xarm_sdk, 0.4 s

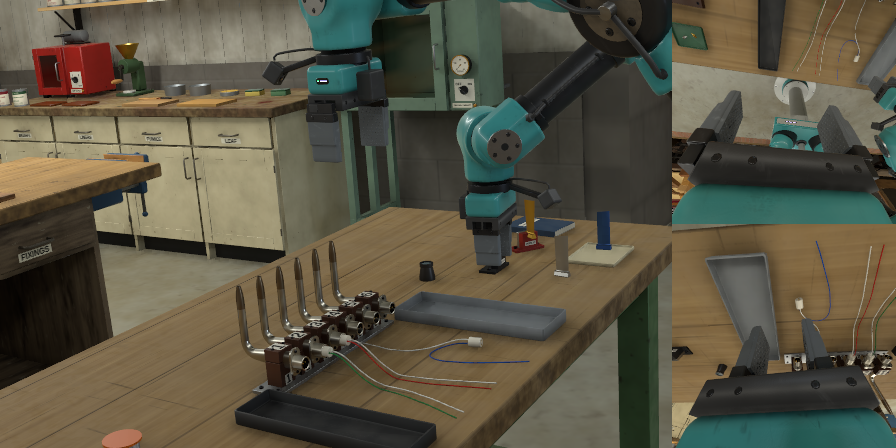R 610 -57 1001, -1 0 -100, -16 99 0, 42. L 635 264 1236, 0 0 -100, 0 -100 0, 94. Camera -69 1236 1443, 59 -77 -25, -81 -58 -9
right.set_servo_cartesian([609.7, -57.4, 1001.0, -179.8, -0.4, -171.0])
right.set_gripper_position(383)
left.set_servo_cartesian([634.9, 264.3, 1236.2, 179.9, -0.1, -0.1])
left.set_gripper_position(850)

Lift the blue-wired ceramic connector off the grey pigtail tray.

right.set_servo_cartesian([616.3, -30.7, 919.5, -180.2, 0.1, -169.2])
left.set_servo_cartesian([634.8, 264.3, 1236.3, 179.9, -0.1, -0.1])
